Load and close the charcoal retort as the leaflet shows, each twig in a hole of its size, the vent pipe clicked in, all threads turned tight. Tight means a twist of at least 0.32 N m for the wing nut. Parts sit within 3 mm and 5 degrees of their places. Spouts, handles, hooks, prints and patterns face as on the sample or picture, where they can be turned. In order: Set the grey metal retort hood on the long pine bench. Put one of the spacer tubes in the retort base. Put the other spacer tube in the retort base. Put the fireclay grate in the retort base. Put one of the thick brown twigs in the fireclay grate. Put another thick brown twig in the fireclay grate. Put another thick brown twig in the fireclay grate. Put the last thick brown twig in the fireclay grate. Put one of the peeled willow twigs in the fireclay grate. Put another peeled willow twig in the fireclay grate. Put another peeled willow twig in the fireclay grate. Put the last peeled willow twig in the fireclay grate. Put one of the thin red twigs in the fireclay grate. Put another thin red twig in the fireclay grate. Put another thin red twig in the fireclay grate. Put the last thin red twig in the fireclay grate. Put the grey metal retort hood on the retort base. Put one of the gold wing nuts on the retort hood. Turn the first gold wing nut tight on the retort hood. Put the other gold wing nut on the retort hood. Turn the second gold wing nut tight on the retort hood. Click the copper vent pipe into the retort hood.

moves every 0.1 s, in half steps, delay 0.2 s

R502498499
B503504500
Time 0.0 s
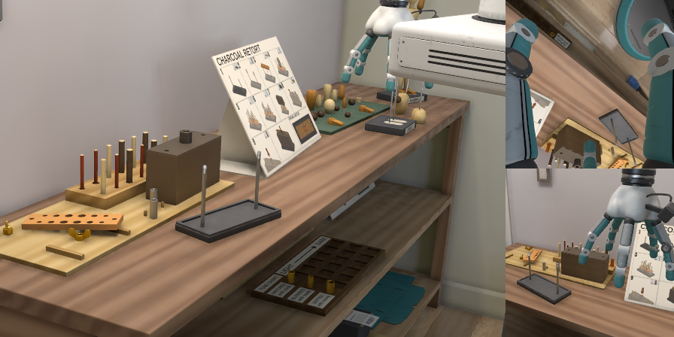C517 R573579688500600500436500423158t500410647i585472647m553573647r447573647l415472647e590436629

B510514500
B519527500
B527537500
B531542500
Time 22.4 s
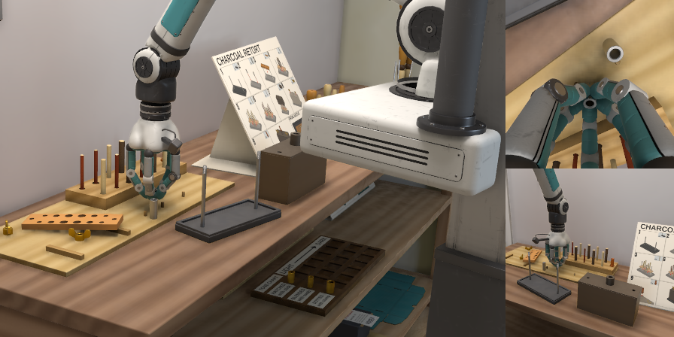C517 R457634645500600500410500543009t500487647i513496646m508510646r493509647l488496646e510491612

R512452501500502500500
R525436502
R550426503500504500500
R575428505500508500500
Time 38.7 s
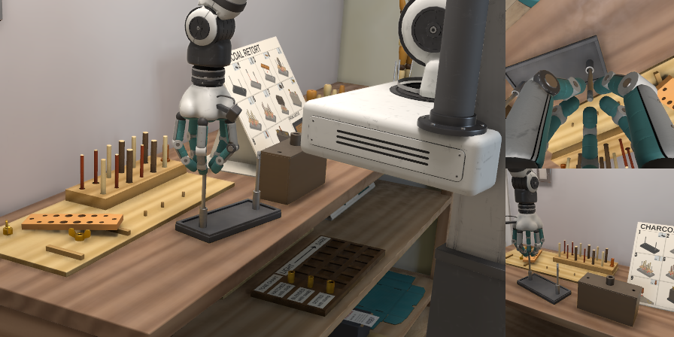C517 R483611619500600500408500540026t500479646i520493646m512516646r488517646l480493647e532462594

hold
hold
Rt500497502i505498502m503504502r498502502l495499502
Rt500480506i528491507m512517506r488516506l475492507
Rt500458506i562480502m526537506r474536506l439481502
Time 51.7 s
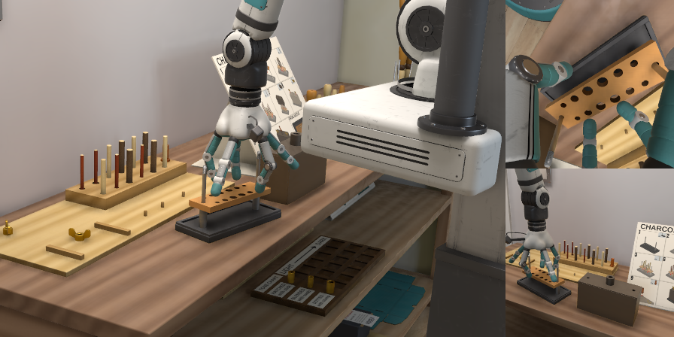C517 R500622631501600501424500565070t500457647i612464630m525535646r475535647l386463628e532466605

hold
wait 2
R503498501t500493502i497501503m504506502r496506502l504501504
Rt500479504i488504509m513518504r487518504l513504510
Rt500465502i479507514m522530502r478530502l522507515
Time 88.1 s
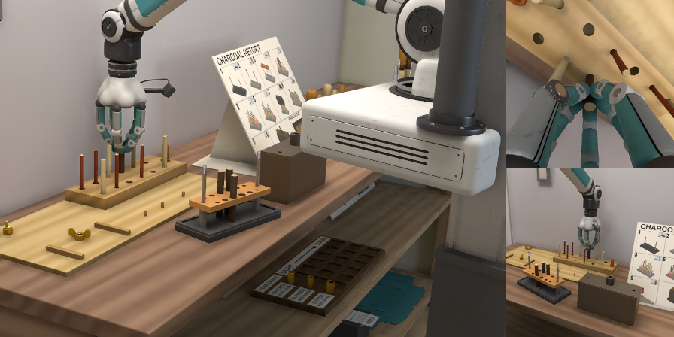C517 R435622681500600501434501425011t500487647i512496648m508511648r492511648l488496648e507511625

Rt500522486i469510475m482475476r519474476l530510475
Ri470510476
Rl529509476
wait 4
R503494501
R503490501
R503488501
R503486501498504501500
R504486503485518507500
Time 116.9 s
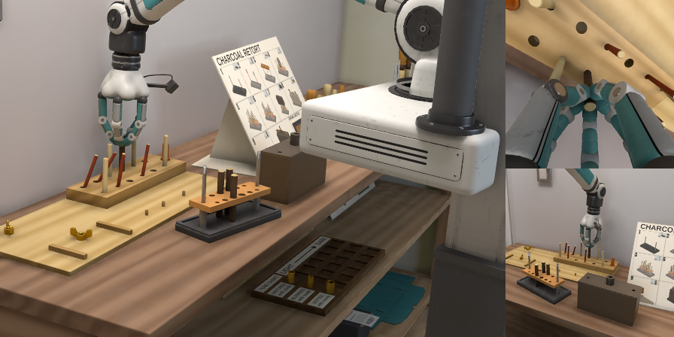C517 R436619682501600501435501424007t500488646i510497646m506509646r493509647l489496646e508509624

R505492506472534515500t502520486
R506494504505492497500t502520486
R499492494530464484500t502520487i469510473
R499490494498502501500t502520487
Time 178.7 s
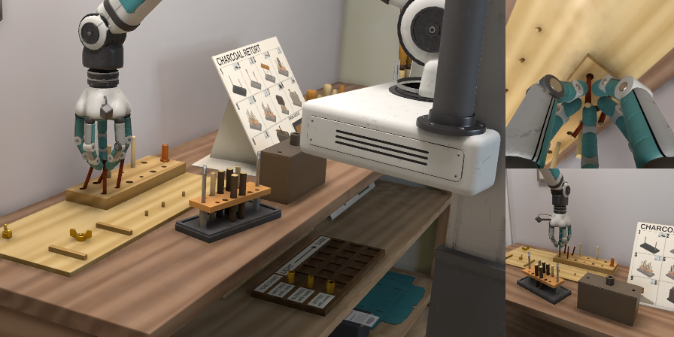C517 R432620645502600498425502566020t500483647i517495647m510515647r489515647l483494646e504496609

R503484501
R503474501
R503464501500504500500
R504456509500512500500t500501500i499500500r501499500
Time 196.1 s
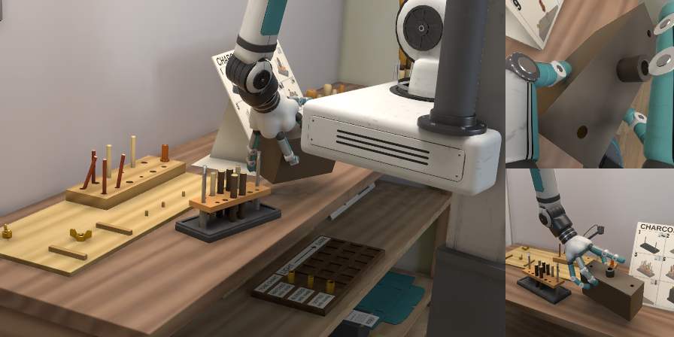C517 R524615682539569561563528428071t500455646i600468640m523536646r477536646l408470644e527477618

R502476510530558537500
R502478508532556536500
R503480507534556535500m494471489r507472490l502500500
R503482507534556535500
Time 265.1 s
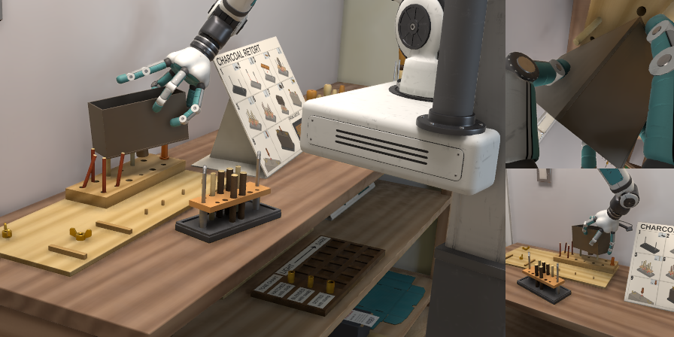C517 R454603685447577464556500417073t500453646i589471645m526533646r473534646l402468641e532494638

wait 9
R504490498
hold
hold
hold
hold
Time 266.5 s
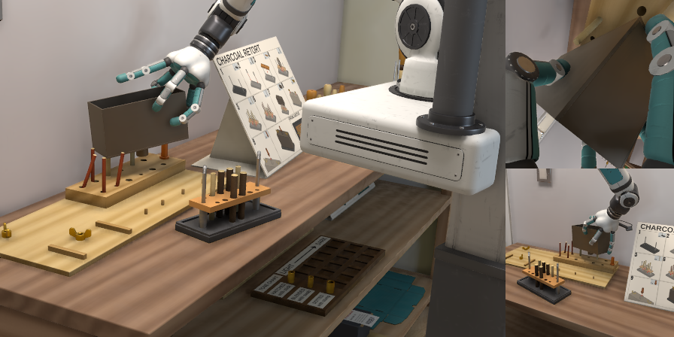C517 R454602685447577464556500417073t500453646i589471645m526533646r473534646l402468641e532494638

hold
hold
hold
hold
hold
hold
hold
R503490501
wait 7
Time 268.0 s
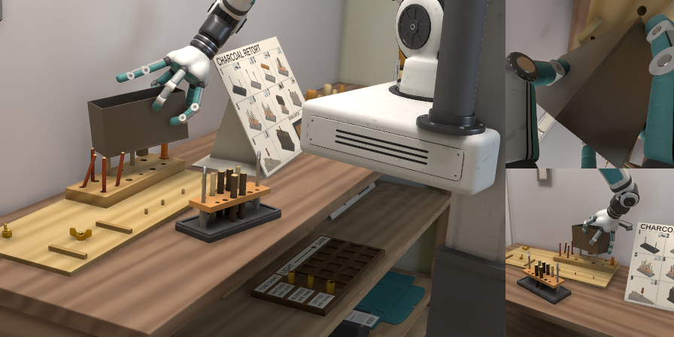C517 R454602685447577464556500417073t500453646i589471645m526533646r473534646l402468641e532494638

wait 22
R504490498
hold
hold
hold
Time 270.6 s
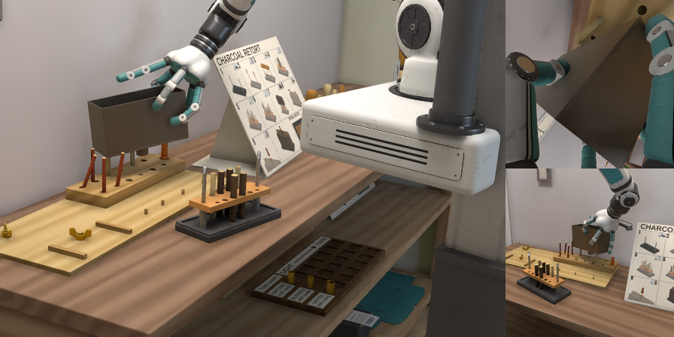C517 R454602685447577464556500417073t500453646i589471645m526533646r473534646l402468641e532494638

hold
hold
Rm501474492r499472490
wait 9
R504490500
hold
hold
hold
hold
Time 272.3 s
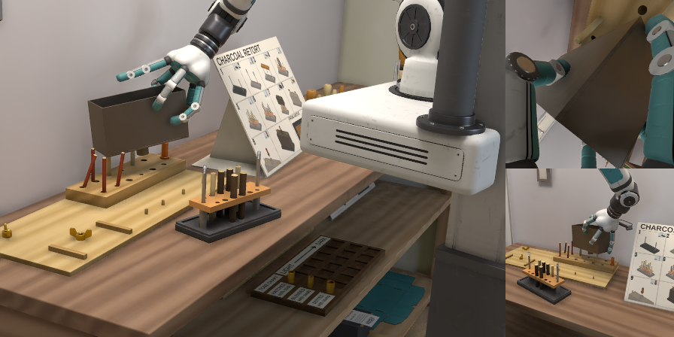C517 R455602685447577464556500417072t500453646i589471645m526533646r473534646l402468641e533493638

hold
hold
hold
hold
hold
hold
hold
R502490499
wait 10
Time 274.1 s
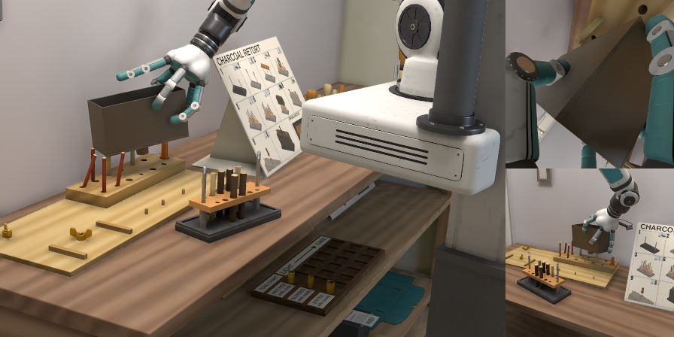C517 R454601685447577464556500417072t500453646i589471645m526533646r473534646l402468641e533493638

hold
hold
hold
hold
hold
hold
R504490500
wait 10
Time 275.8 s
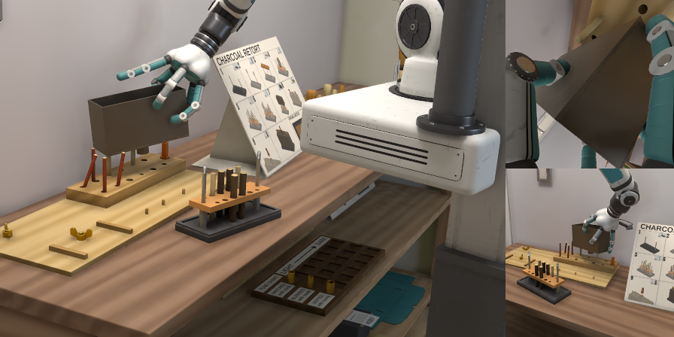C517 R455601685447577464556500417073t500453646i589471645m526533646r473534646l402468641e533493638

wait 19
R502490499
hold
hold
hold
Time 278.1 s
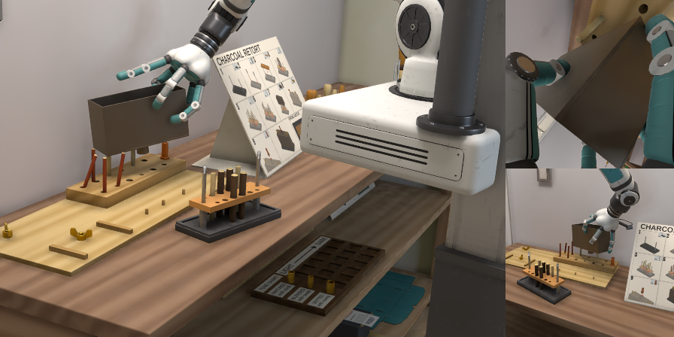C517 R454601685447577464556500417073t500453646i589471645m526533646r473534646l402468641e533493638

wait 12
R504490500
hold
hold
hold
hold
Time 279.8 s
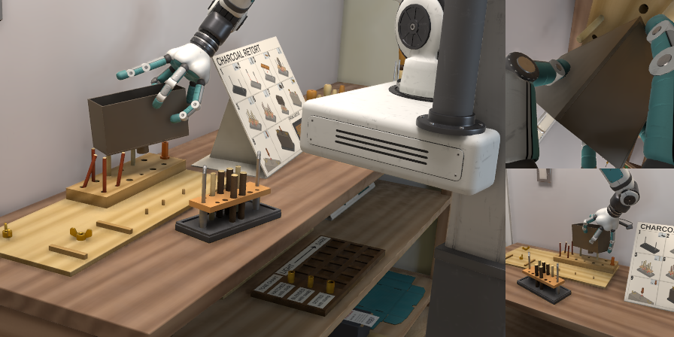C517 R454601685447577464556500417073t500453646i589471645m526533646r473534646l402468641e533493637

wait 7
R502490499
hold
hold
hold
Rm502475492r500471489
hold
hold
hold
hold
hold
hold
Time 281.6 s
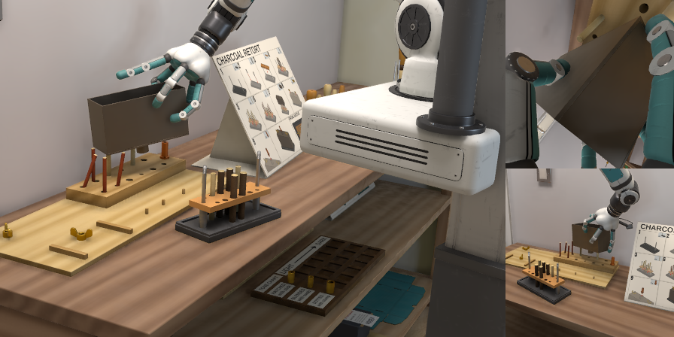C517 R454601685447577464556500417072t500453646i589471645m526533646r473534646l402468641e533493637

hold
hold
hold
R504490500
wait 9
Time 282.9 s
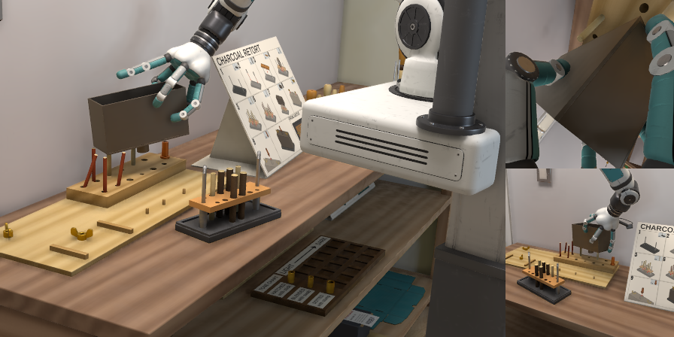C517 R454600685447577464556500417072t500453646i589471645m526533646r473534646l402468641e533493637

hold
hold
R502490499
hold
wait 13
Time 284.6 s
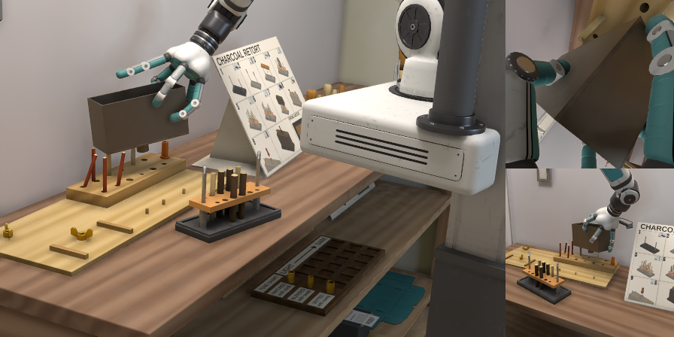C517 R454600685447577464556500417072t500453646i589471645m526533646r473534646l402468641e533492637

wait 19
R504490498
hold
hold
hold
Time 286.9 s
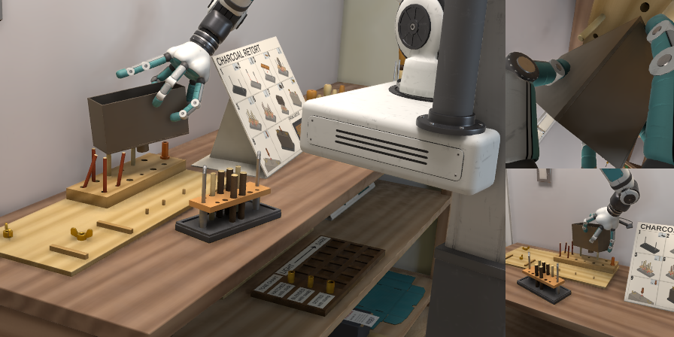C517 R454600685447577464556500417072t500453646i590471645m526533646r473534646l402468641e533492637

Rm501475493
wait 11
R504490500
hold
hold
hold
hold
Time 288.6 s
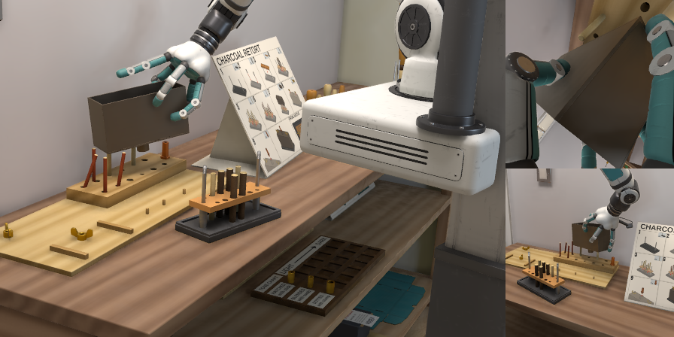C517 R455600685447577464556500417073t500453646i590471645m526533646r473534646l402468641e533492637

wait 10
R502490499
hold
hold
hold
hold
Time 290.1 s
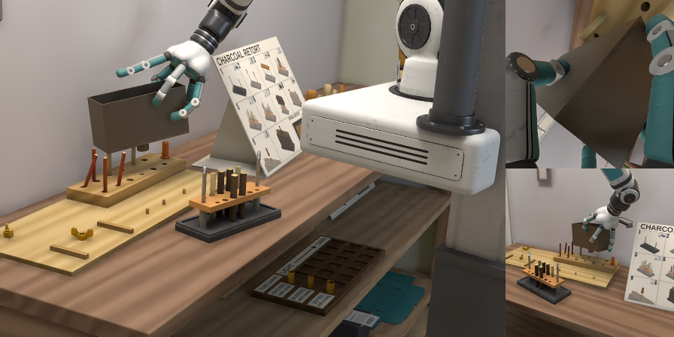C517 R454599685447577464556500417073t500453646i590471645m526533646r473534646l402468641e533492637

hold
hold
hold
hold
hold
hold
hold
hold
hold
hold
R504490500
hold
Rm500476492r500470489
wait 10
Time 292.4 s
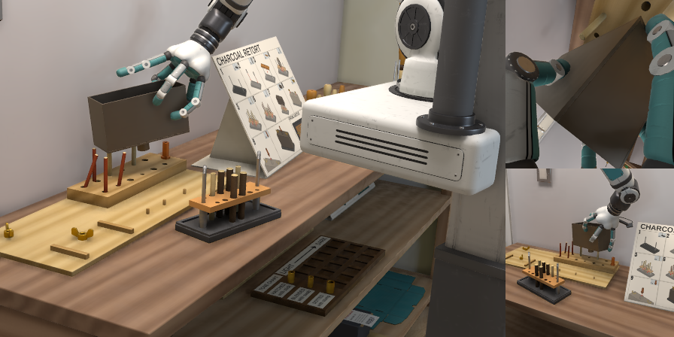C517 R454599685447577464556500417072t500453646i590471645m526533646r473534646l402468641e533492637

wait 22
R502490499
hold
hold
hold
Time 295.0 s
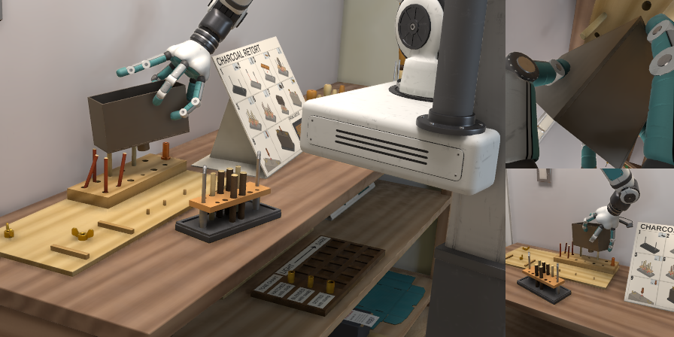C517 R454599685447577464556500417072t500453646i590471645m526533646r473534646l402468641e533492637

hold
hold
hold
hold
hold
hold
hold
hold
R504490500
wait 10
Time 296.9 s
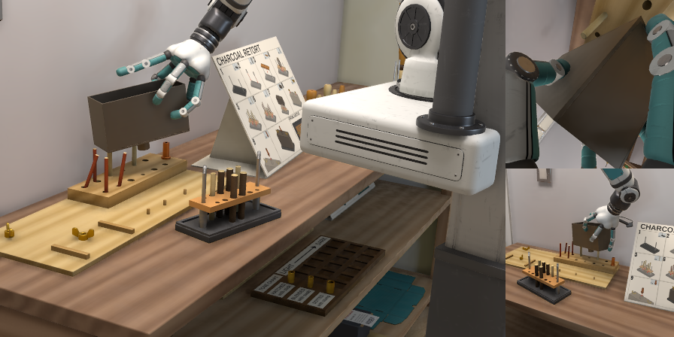C517 R454599685447577464556500417072t500453646i590471645m526533646r473534646l402468641e533492637

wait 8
R502490499
hold
hold
R504492500
hold
hold
hold
hold
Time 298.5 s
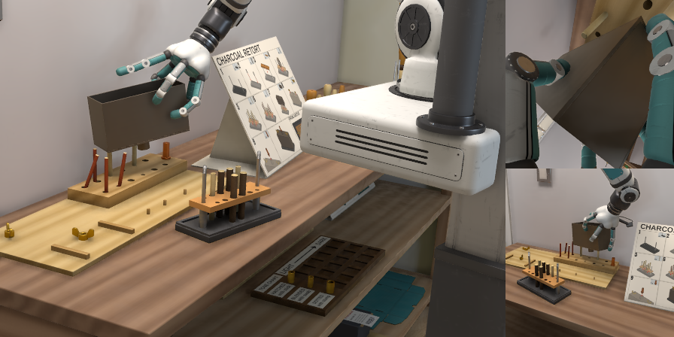C517 R454599685447577464556500417072t500453646i590471645m526533646r473534646l402468641e533492637

hold
hold
hold
R504490498
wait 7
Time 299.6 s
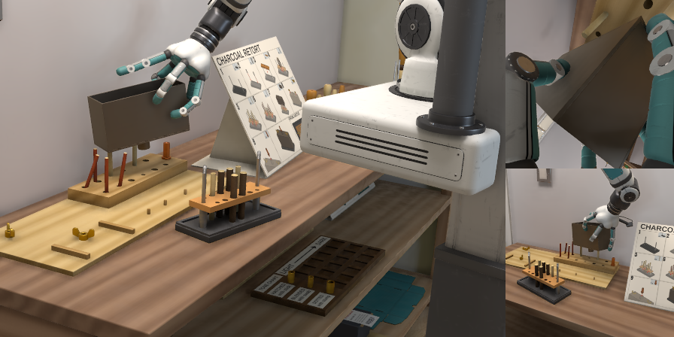C517 R454598685447577465556500417072t500453646i590471645m526533646r473534646l402468641e533491637

hold
hold
hold
Rm500477493r501470488
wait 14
R503490501
hold
hold
hold
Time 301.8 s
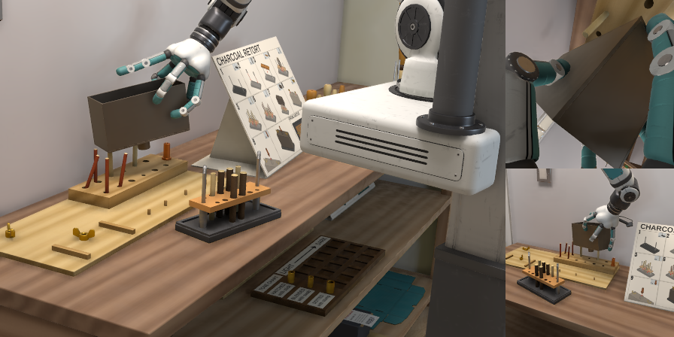C517 R454598685447577464556500417072t500453646i590471645m526533646r473534646l402468641e533491637

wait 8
R504490498
hold
hold
hold
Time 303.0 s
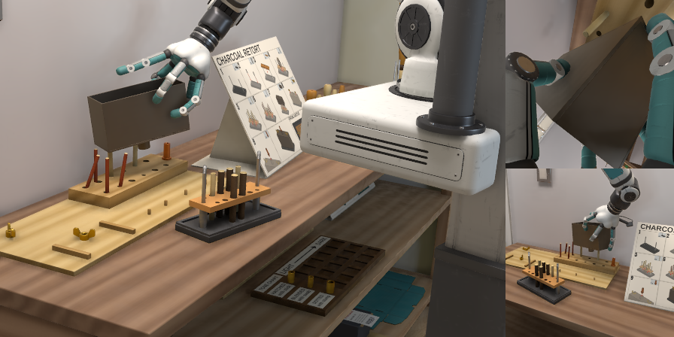C517 R454598685448577465556500417072t500453646i590471645m526533646r473534646l402468641e533491637

hold
hold
hold
R503490501
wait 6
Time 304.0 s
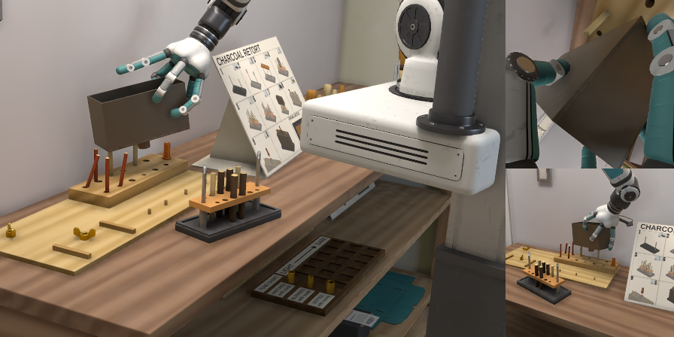C517 R454598685448577465556500417073t500453646i590471645m526533646r473534646l402468641e533491637

hold
hold
hold
R504490498
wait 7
R503490501
hold
hold
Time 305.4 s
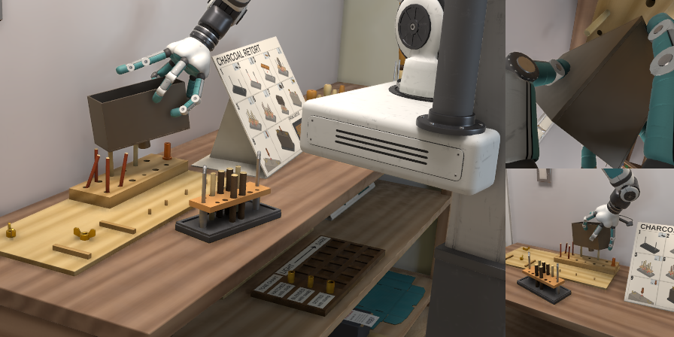C517 R454598685448577465556500417073t500453646i591471645m526533646r473534646l402468641e533491636

hold
hold
hold
hold
hold
R504490500
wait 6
R504490498
hold
hold
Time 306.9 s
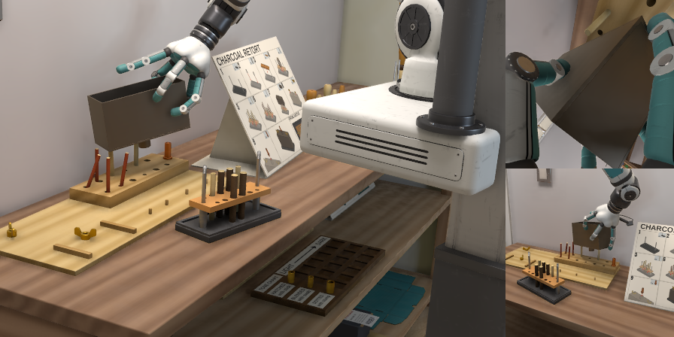C517 R454597685448577465556500417073t500453646i591471645m526533646r473534646l402468641e533491636

hold
hold
hold
hold
Rm500478494r502470488
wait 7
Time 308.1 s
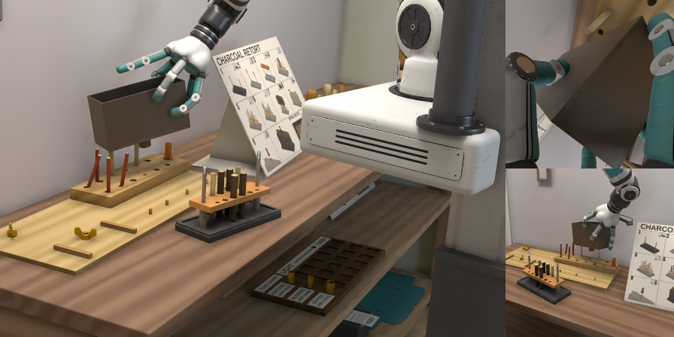C517 R454597685448577465556500417073t500453646i591471644m526533646r473534646l402468641e533491636

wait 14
R502490499
hold
hold
hold
hold
hold
R504490500
hold
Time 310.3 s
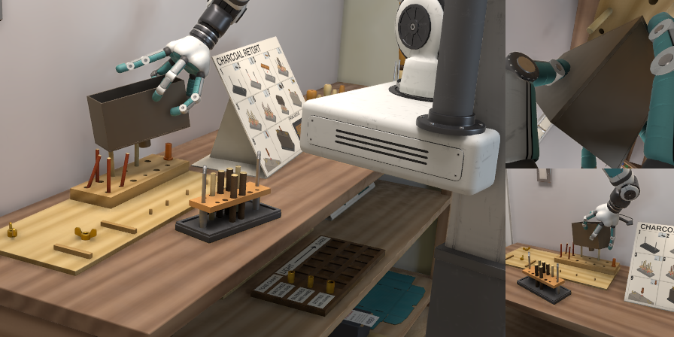C517 R454597685448578465556500417073t500453646i591471644m526533646r473534646l402468641e533491636

hold
hold
hold
hold
hold
hold
R502490499
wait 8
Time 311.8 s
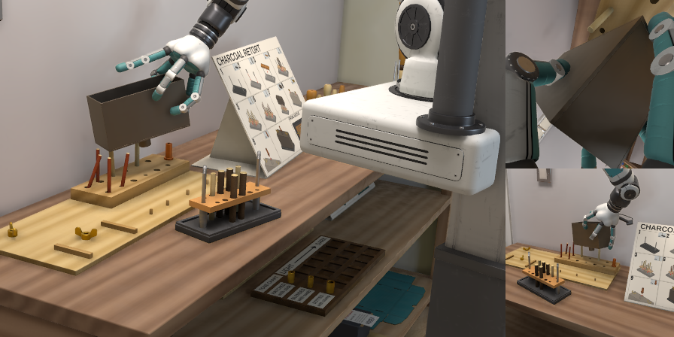C517 R454597685448578465556500417073t500453646i592471644m526533646r473534646l402468641e533490636

Rr503470488
R504490498
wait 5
R503490501
hold
